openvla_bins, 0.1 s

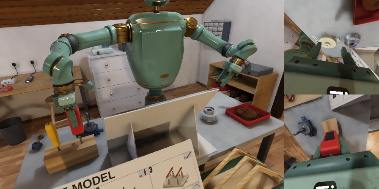R -256 98 608, 6 90 43, 36 38 -85, 42. L 447 -69 911, -41 80 44, -13 43 -89, 65. Base. Camera 516, -6 -90 -43

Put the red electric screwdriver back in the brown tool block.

128 130 129 128 128 128 74 128 128 128 128 128 128 150 128 128 128
